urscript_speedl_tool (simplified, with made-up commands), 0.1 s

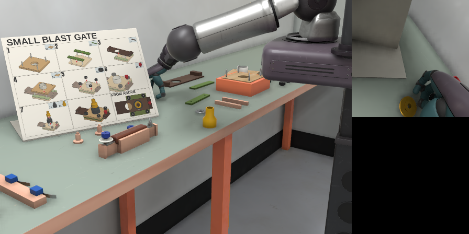R -100 443 1506, 0 100 0, -99 0 11, 31, tips 15 15 109, 16 79 109, 6 44 74, -10 41 66, -22 39 59. Base. Camera 448, 0 32 95, 100 0 0

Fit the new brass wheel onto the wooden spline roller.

speedl(in_tool([0.004, -0.002, 0.008, 0.00, 0.00, 0.00]), a=5)
rq_move(179)
set_thumb([0.000, 0.000, 0.000])
set_index([0.000, 0.000, 0.000])
set_middle([0.010, 0.000, 0.001])
set_ring([0.000, 0.000, 0.000])
set_little([0.000, 0.000, 0.000])
set_base([0.000, 0.000, 0.00])
